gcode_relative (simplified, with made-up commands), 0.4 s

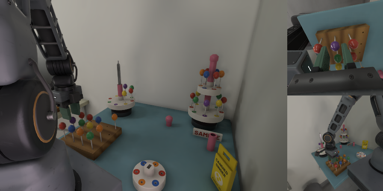R 289 251 116, 1 0 -100, 99 17 0, 31. Base. Camera 20 -264 385, 78 52 -36, 55 -84 -1

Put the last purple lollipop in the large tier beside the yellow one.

G91 G1 X-0.6 Y0.0 Z-3.8
